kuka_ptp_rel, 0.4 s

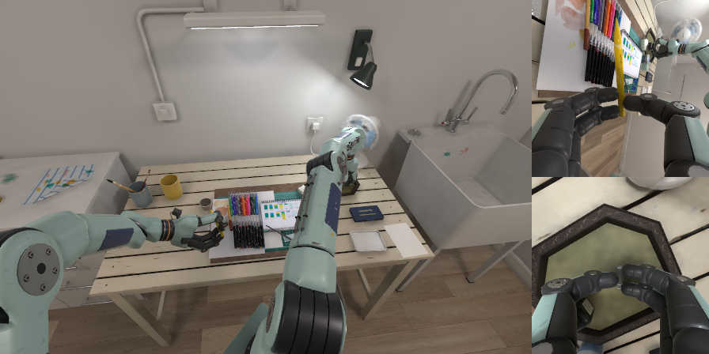R joints 61 65 -50 33 24 75 56, 281 -978 13, 5 -14 -99, -96 -28 0, 3, tips 0 -14 159, 15 11 161, -15 12 160. L joints -45 65 -13 90 57 60 32, 433 -349 158, -32 -75 -58, -23 -53 82, 4, tips 0 15 158, 15 -11 160, -15 -11 159. Torso joints 495. Camera 22 -66 838, 46 -58 -67, -78 -62 0

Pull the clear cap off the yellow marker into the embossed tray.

R: GRIP(5.0)
R: SET_thumb({thumb_x 0.0, thumb_y -8.7, thumb_z 4.2})
R: SET_index({index_x 0.0, index_y 8.6, index_z 4.0})
R: SET_middle({middle_x 0.0, middle_y 7.7, middle_z 3.4})
L: GRIP(0.0)
